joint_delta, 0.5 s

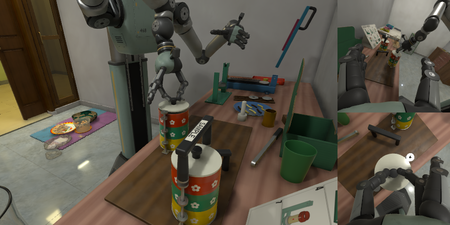R joints 122 27 -128 133 -72 -16 -61, 487 -209 899, 44 -23 -87, -35 -94 7, 14, tips 0 -18 144, 23 86 142, 0 15 146, -23 78 145. L joints -2 39 30 130 -70 27 166, 437 191 1062, 36 -93 -7, -89 -36 28, 126, tips 0 76 145, 23 -74 147, 0 -74 147, -23 -74 147. Torso joints 660. Camera 904 -617 1107, -67 62 -41, 69 73 -2

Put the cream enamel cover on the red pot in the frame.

R486497493496504485500504t500498500i500501500m500502500r500500500
